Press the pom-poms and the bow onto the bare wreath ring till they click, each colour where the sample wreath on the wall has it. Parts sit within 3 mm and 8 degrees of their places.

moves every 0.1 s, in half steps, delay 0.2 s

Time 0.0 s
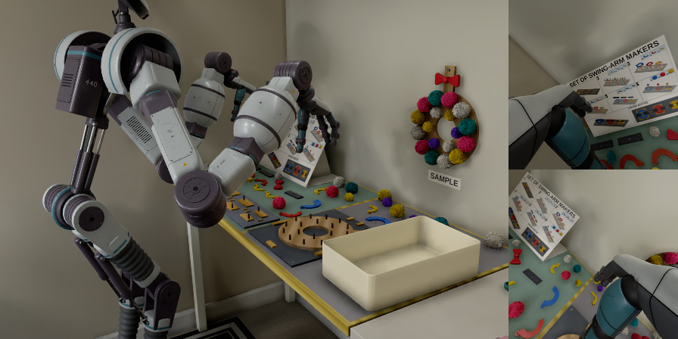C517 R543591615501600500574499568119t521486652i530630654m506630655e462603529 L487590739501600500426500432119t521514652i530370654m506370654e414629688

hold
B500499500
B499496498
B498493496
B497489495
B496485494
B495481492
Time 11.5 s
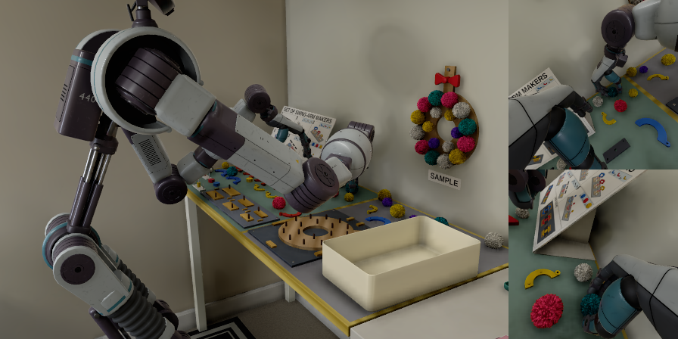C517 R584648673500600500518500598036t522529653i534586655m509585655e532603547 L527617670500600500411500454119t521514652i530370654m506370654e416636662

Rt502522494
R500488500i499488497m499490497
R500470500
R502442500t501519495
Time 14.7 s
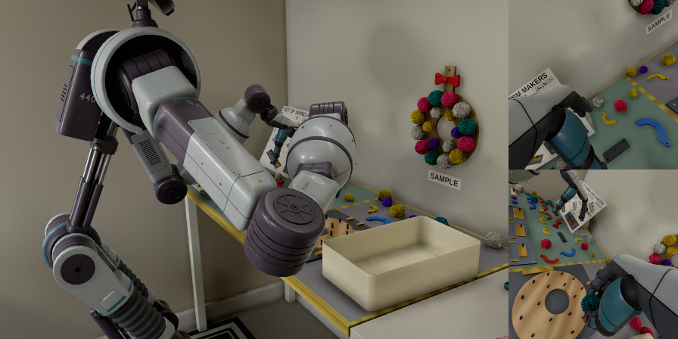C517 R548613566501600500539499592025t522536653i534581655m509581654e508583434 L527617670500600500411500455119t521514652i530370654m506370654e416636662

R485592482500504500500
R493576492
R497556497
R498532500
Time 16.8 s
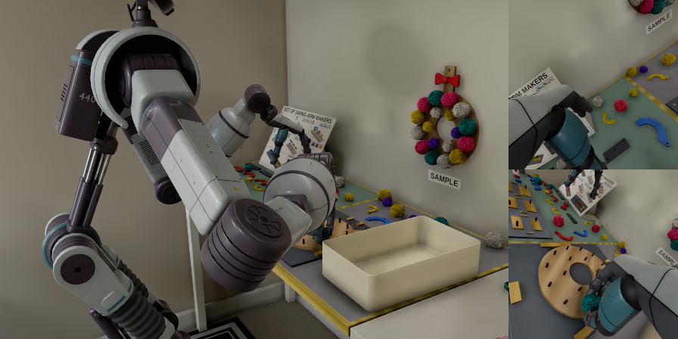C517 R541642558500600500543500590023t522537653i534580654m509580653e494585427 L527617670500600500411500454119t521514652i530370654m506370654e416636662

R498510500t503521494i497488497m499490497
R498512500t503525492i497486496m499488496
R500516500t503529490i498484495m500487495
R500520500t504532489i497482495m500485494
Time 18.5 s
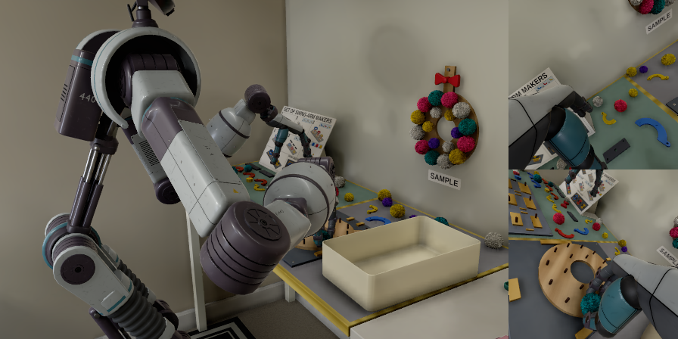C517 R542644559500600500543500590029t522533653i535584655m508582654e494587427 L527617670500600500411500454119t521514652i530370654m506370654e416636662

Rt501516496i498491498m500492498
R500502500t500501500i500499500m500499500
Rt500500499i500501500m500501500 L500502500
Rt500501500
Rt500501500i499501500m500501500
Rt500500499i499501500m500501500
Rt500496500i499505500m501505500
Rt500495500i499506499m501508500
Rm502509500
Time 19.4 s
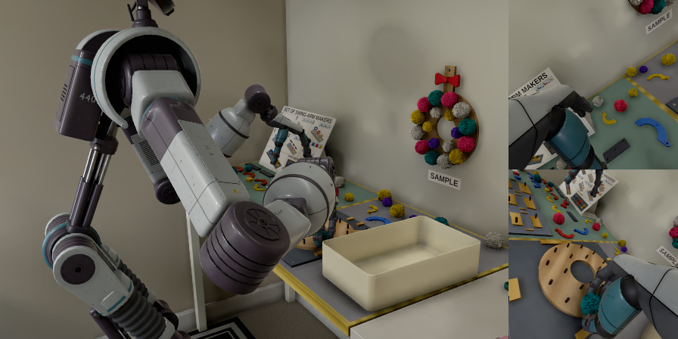C517 R542644559501600500543499590036t521529653i535587656m507584654e493587427 L527618670500600500411500454119t521514652i530370654m506370654e416636662

Rt500499500i499501499m501503500
R498490500i500499500m500498500
R496478499t500501500i500498500m500497500
R498468500
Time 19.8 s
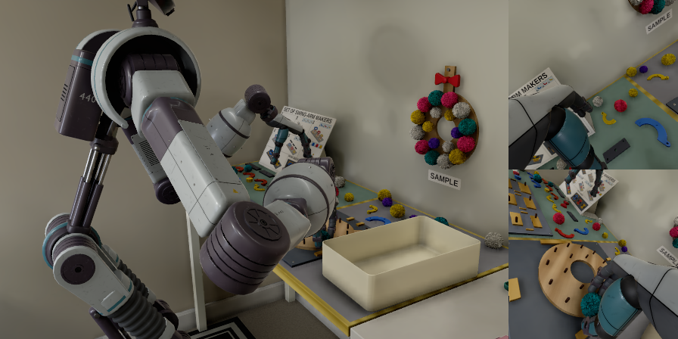C517 R542644559500600500543500590046t521525653i534591654m509592654e493587427 L527618670500600500411500454119t521514652i530370654m506370654e416636662

R500464500
R500462500
R500462500
R502474500500500502500
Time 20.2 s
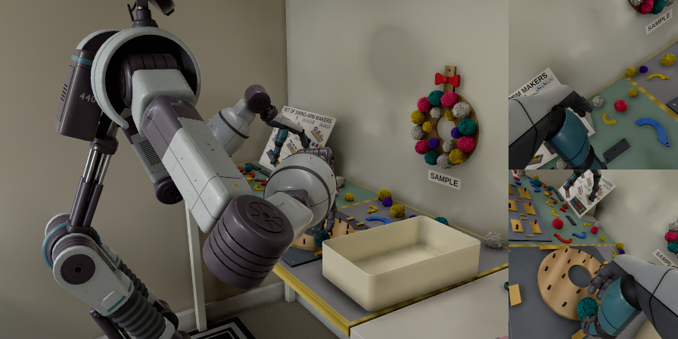C517 R541637558501600500543499590043t521526653i534590655m509590654e495584426 L527618670500600500411500454119t521514652i530370654m506370654e416636662

R502488500
hold
hold
hold
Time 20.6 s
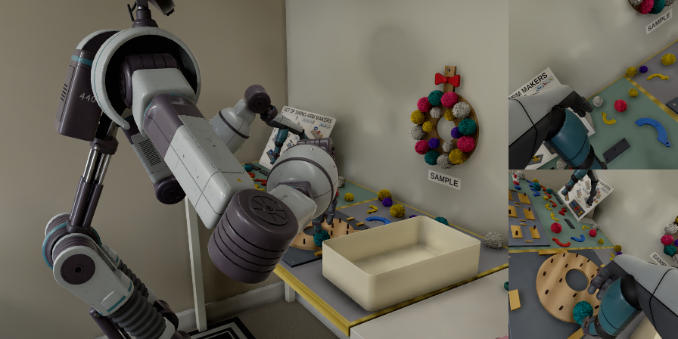C517 R541633559500600500543500590043t521526653i534590655m509590654e497581426 L527618670500600500411500454119t521514652i530370654m506370654e416636662

Re515474495
Re526452491
Re528446492
Re526450493
Re524454495
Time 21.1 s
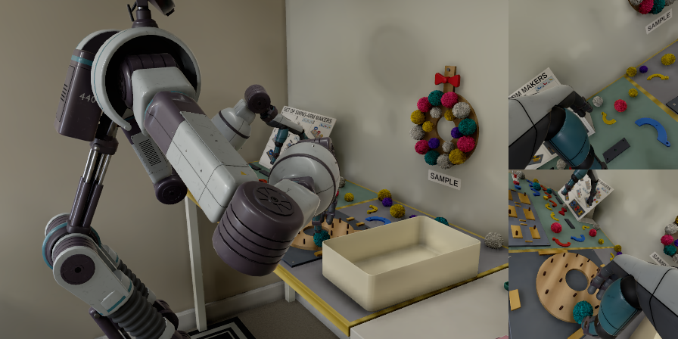C517 R541633559500600500543500590043t521526653i534590655m509590654e500576425 L527618670500600500411500454119t521514652i530370654m506370654e416636662

R500500498e521458496
Re521460498
Re518464500
Re516468500
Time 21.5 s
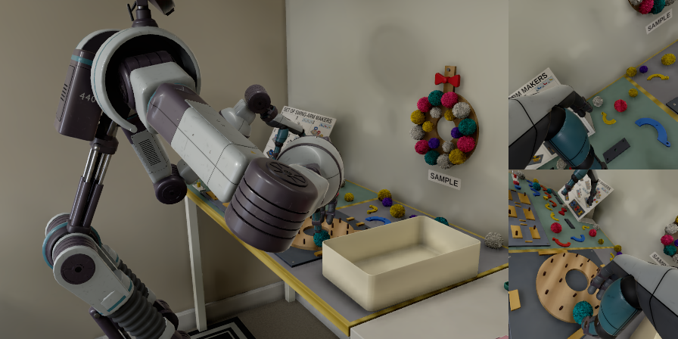C517 R541633559500600500543500590043t521526653i534590655m509590654e505566424 L527618670500600500411500454119t521514652i530370654m506370654e416636662

Re516470501
Re514474501
Re512474503
Re512478503
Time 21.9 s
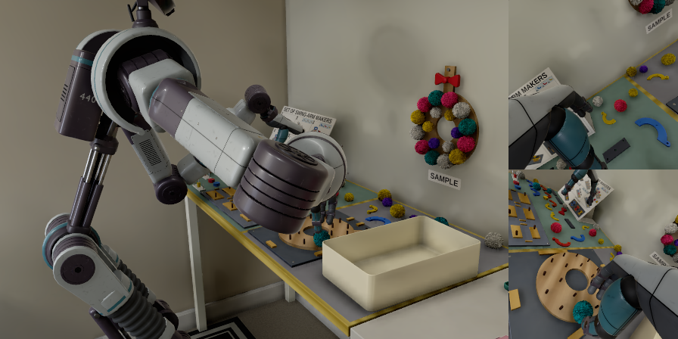C517 R541633559500600500543500590043t521526653i534590655m509590654e509559424 L527618670500600500411500454119t521514652i530370654m506370654e416636662

Re512478503
Re510480502
Re510478502
hold
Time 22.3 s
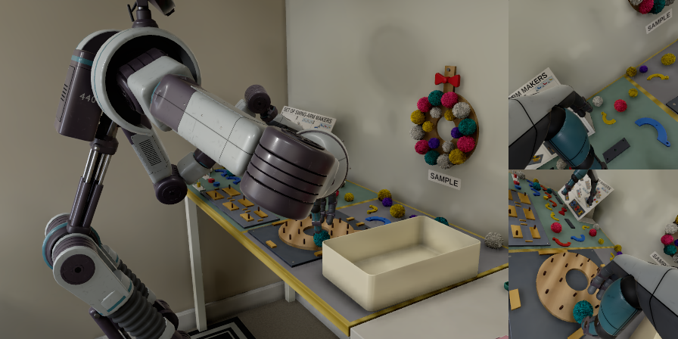C517 R541633559500600500543500590043t521526653i534590655m509590654e511555424 L527618670500600500411500454119t521514652i530370654m506370654e416636662

hold
hold
hold
R510500512500506500500t500501500i500499500m500499500
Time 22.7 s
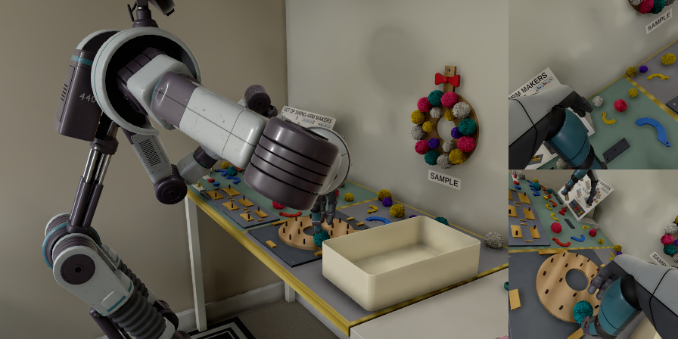C517 R541633559500600500543500590043t521526653i534590655m509590654e513552424 L527618670500600500411500454119t521514652i530370654m506370654e416636662

R523500527498514500500
R537502545498524500500t500508499i499496499m500496499
R549502558500530500500t500501500i500499500m500499500
R555502567500534498500t500502500i500499500m500499500
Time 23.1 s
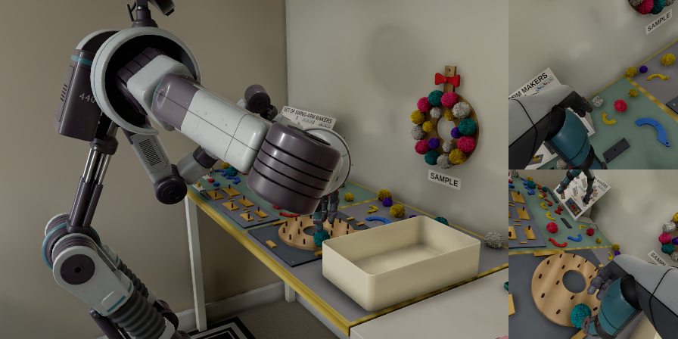C517 R543633561500600500547500588042t521527653i534589655m509589654e514555427 L527617670500600500411500454119t521514652i530370654m506370654e416636662

R556500570498536498500t501510498i500495499m500495499e543576577
R556500570498536498500t500501500i500500501m500499500
R556500570498536498500t500497501i500501501
R556502570498536498500
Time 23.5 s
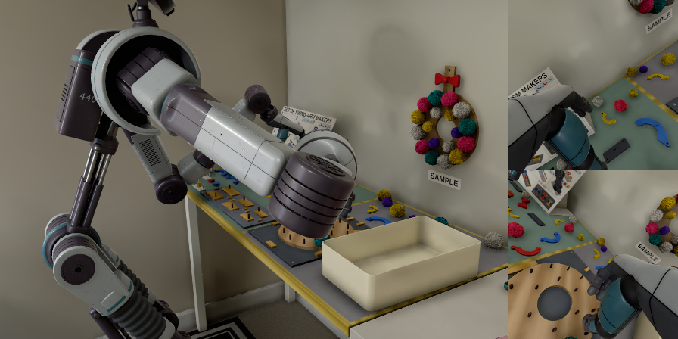C517 R554633574499600500567501574033t522532653i534586654m509586654e522571440 L527618670500600500411500454119t521514652i530370654m506370654e416636662

R556500570500536498500
R556500570500536498500e533550599
R556500570498536498500e533544603
R556500570498536498500e528540606
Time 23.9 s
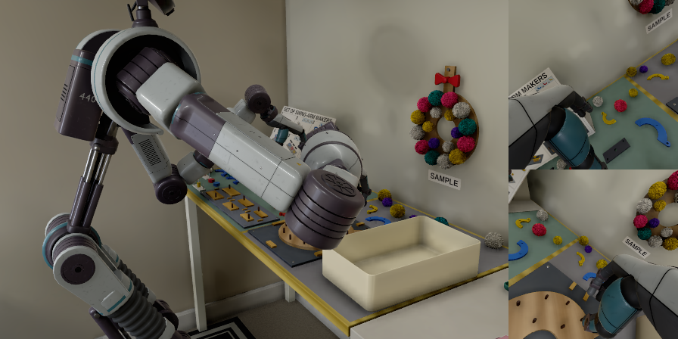C517 R566633589499600500584501554036t522530654i534587655m509586654e530585460 L527618670500600500411500454119t521514652i530370654m506370654e416636662

R556500570499536496500e524534608
R556500570499536496500e523528611
R556502570498536498500e520522613
R558500570498538498500e516516612
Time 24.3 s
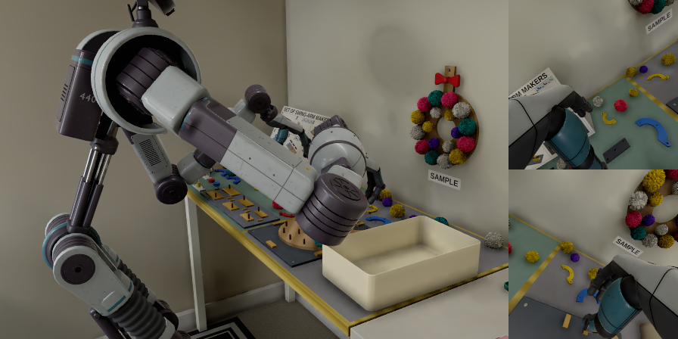C517 R579633604499600500596501529036t522530654i534587655m509586654e536593482 L527618670500600500411500454119t521514652i530370654m506370654e416636662

R558500570498538498500e514510614
R556500570498536498500e510504613
R557500568499536496500e508498612
R555498565499534496500e505490610
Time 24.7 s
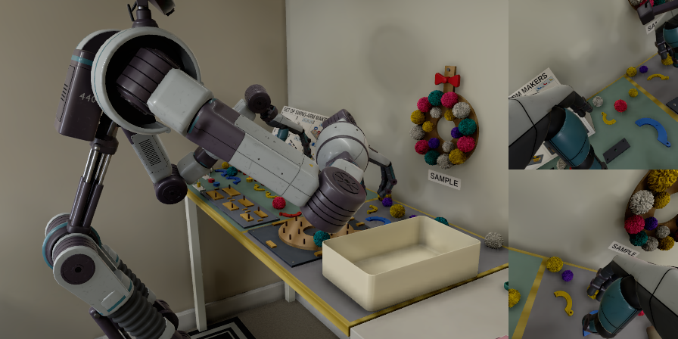C517 R591633618499600500600501502036t522530654i534587655m509586654e540597506 L527618670500600500411500454119t521514652i530370654m506370654e416636662

R548502560500532498500e502488603
R539498547500524498500
R526502532498516498500
R515500516
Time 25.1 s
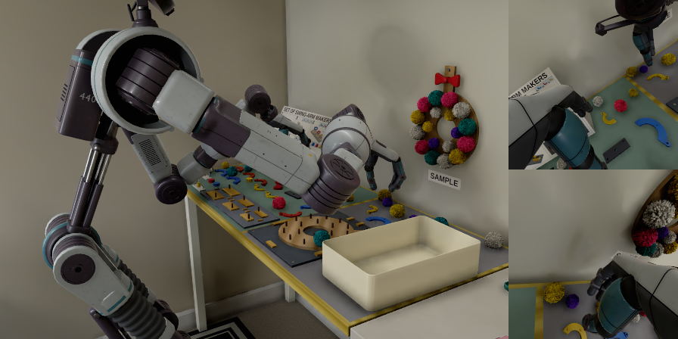C517 R602633632499600500597501477036t522530654i534587655m509586654e541595529 L527618670500600500411500454119t521514652i530370654m506370654e416636662

R505500503500504498500
hold
hold
R504518501
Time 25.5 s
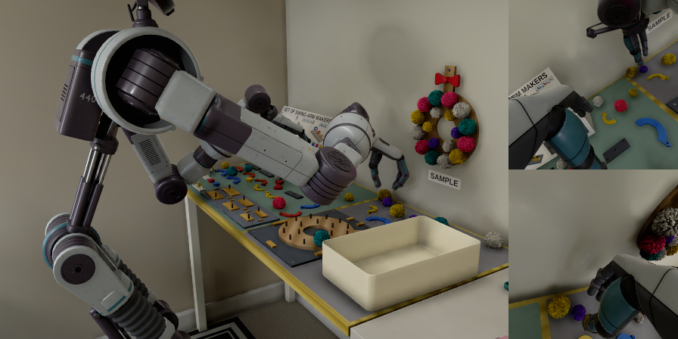C517 R606634637499600499595500469036t522530654i534587655m509586654e541594537 L527618670500600500411500454119t521514652i530370654m506370654e416636662

R507538504t500503500i500497500m500499501
R505558503t500506500i500494500m500496501
R504562501t500506500i500494500m500495500
R502554498t500505500i500493500m500494500e490514498
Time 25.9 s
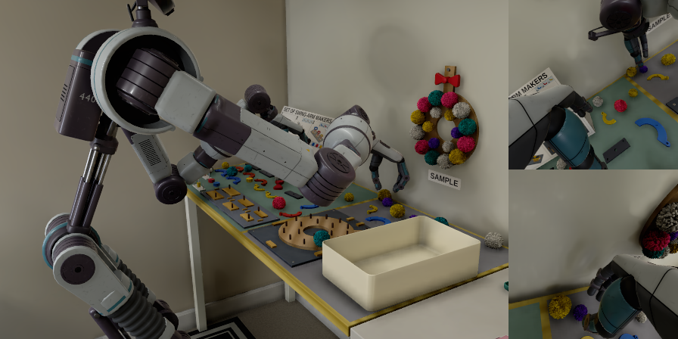C517 R606637637499600500595500469035t522530654i534586655m509586654e540595538 L527618670500600500411500454119t521514652i530370654m506370654e416636662

R500534500t500505500i500493500m500494500e497506497
R500518500t499502500i500493500m500494500
Ri500498499m500499499
Rt501505498i499497498m500498498
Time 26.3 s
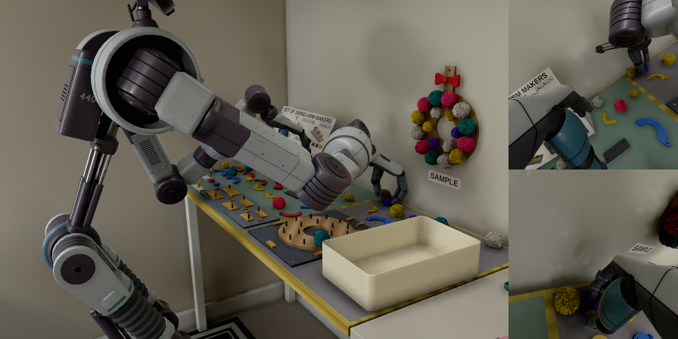C517 R607648637500600500595500469021t521537654i534578655m509579655e538598538 L527618670500600500411500454119t521514652i530370654m506370654e416636662

Rt501510497i499496498m500497498
Rt501511497i499494498m500495498
hold
hold
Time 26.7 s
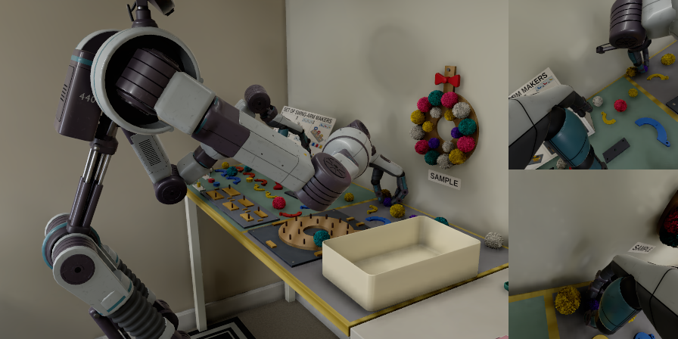C517 R607648637500600500595500469019t521538653i534577654m509578654e538598538 L527618670500600500411500454119t521514652i530370654m506370654e416636662

R500504500m499496499
R498502500
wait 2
R500502500
hold
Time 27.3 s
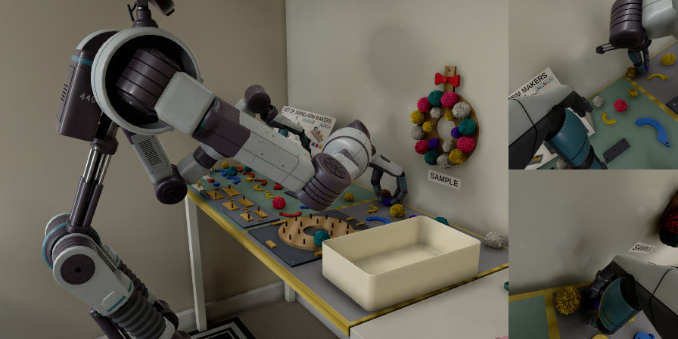C517 R607648637500600500595500469017t521539653i534576654m509577654e538598538 L527618670500600500411500454119t521514652i530370654m506370654e416636662

R500500500
R498484500
R498466498500498500500
R493448492500494500500
R483440482500488500500
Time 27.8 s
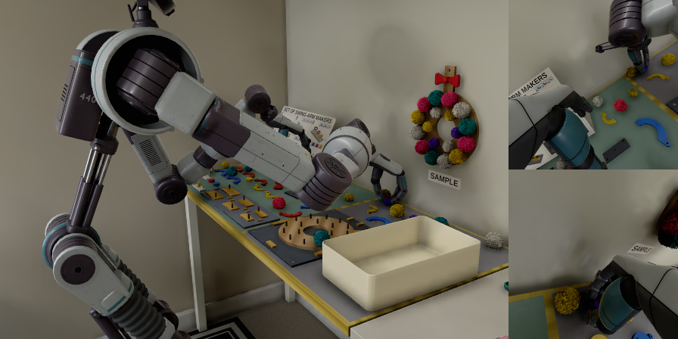C517 R607646637500600500595500469017t521539653i534576654m509577654e538598538 L527618670500600500411500454119t521514652i530370654m506370654e416636662

R465442466500478500500e515490432
R448452450500468500500
R436470435500464502500
R429488429500462502500
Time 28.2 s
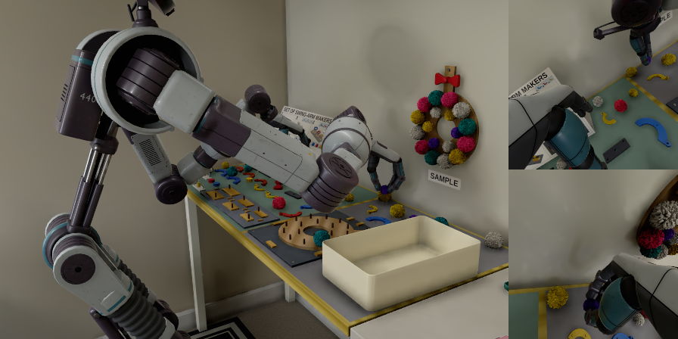C517 R601634632501600500598499482017t521539653i534576654m509577654e541596530 L527618670500600500411500455119t521514652i530370654m506370654e416636662

R428498429502462502500e491502381
R428502429501462504500e489494383
R429502429499462504500e484488386
R428500429500462502500t503509498e479484389
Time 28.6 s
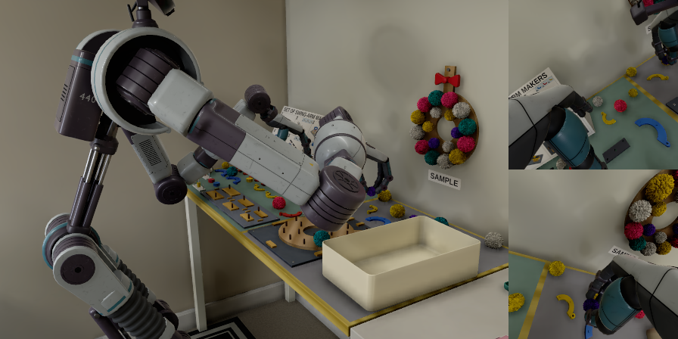C517 R587631617501600500600499509017t521539653i534576654m509577654e540597505 L527618670500600500411500455119t521514652i530370654m506370654e416636662

R428502429500464502500e475478388
R428504429499464504500e473472390
R428500429501462504500e473464392
R426502428501462504500e469458391
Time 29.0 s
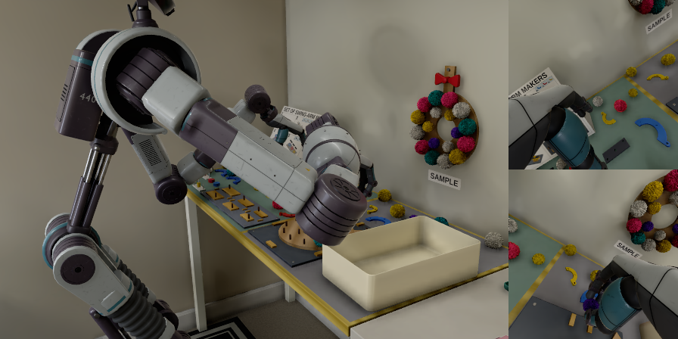C517 R571631602502600500593499536017t522539653i534576654m509577654e536594481 L527618670500600500411500455119t521514652i530370654m506370654e416636662

R428502429502464502500e466450394
R429500429502464502500e465440398
R428504429499462504500
R429506429499462504500
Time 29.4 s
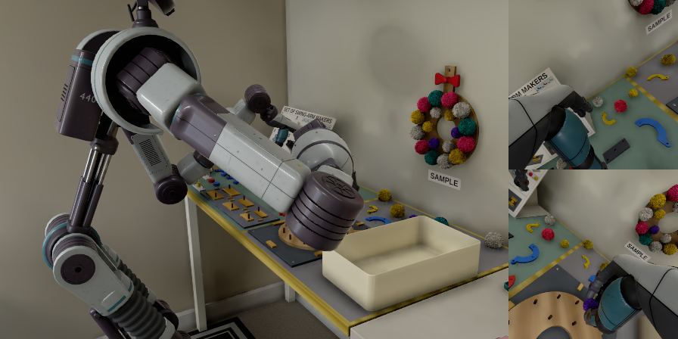C517 R556631587501600500580499560017t522539653i534576654m509577654e529585458 L527617670500600500411500455119t521514652i530370654m506370654e416636662

R435516434502464502500
R443526444502470502500
R463532463500478502500
R483532482500488502500
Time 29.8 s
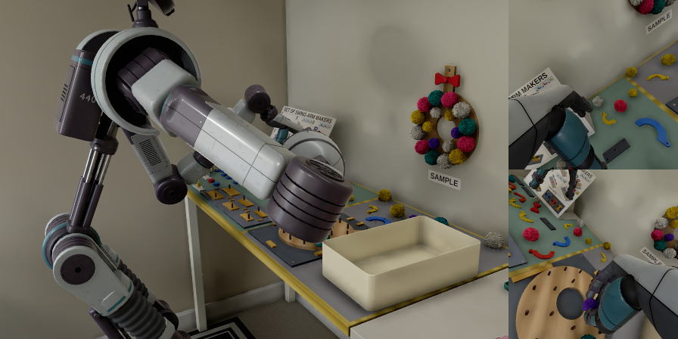C517 R541633573501600500561499579017t522539653i534576654m509577654e521572439 L527618670500600500411500455119t521514652i530370654m506370654e416636662

R495522495500494502500
R498508498500498502500
R500500500
R500500500t501510498
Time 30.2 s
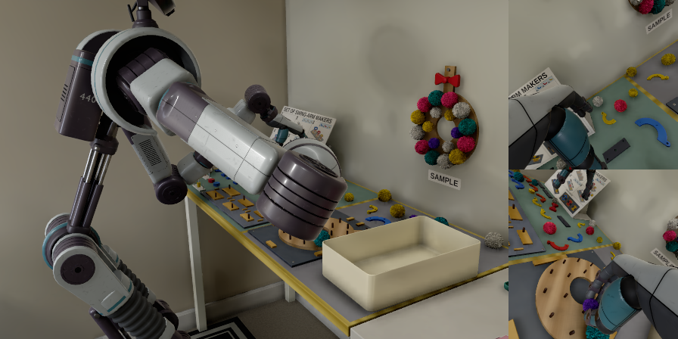C517 R537638570501600500554500584017t522539653i534577654m509577654e517568433 L527618670500600500411500454119t521514652i530370654m506370654e416636662

hold
R498504500
R498506500
R498508500
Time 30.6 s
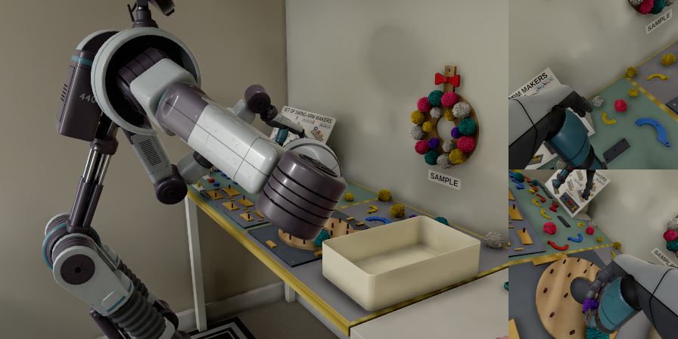C517 R537638570500600500554500584018t522538653i534577654m509577654e517568433 L527618670500600500411500454119t521514652i530370654m506370654e416636662

R498510500
R500510500
R500510500
R500510500
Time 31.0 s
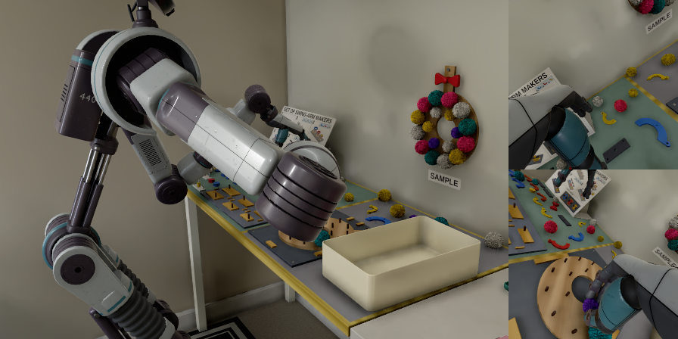C517 R537640570500600500554500584019t522538654i534577654m509577654e517568433 L527618670500600500411500454119t521514652i530370654m506370654e416636662

R500510500
R500510500
R500510500
R500510500
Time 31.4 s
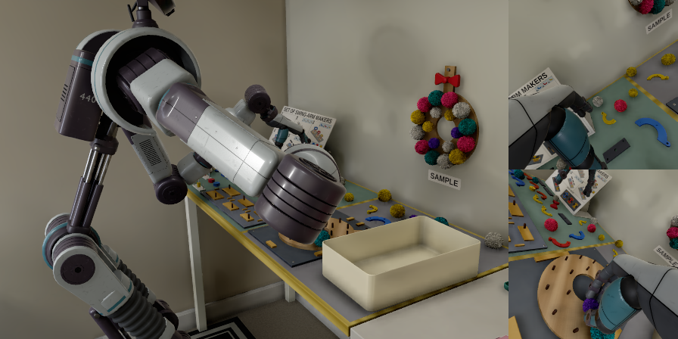C517 R537642570500600500554500584019t521538654i534577654m509577654e516569434 L527618670500600500411500454119t521514652i530370654m506370654e416636662

R500510500
R500500500
hold
hold
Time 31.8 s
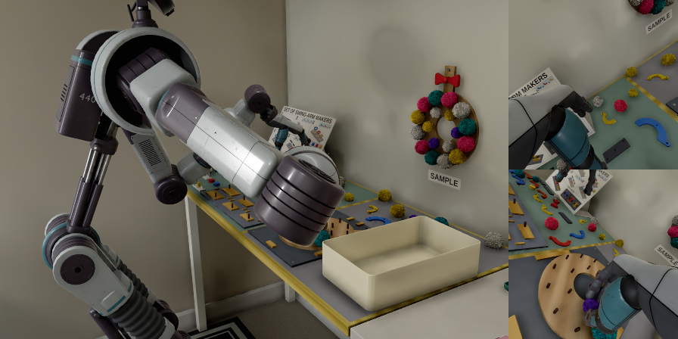C517 R537643569500600500554500584019t521538654i534577654m509577654e516570434 L527618670500600500411500454119t521514652i530370654m506370654e416636662

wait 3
Rt501510497m500497499
Rt500505499i499497500m500499500
Rt500499500i500501500m500500499
Rm500501500
R500500498
Rt500499500i500501500m500501500
R500500500t500498500i500502500m500502500
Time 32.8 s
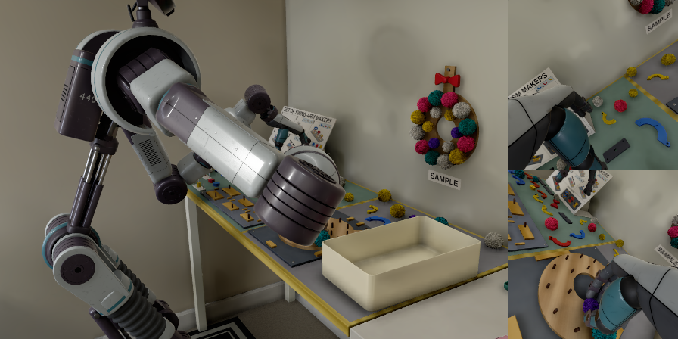C517 R537643570500600500554500584022t521536654i534579655m509578654e516570434 L527618670500600500411500454119t521514652i530370654m506370654e416636662

Rt500494500i500505500m500506500
Rt500496500m500505500
Ri500502500m500502500
hold
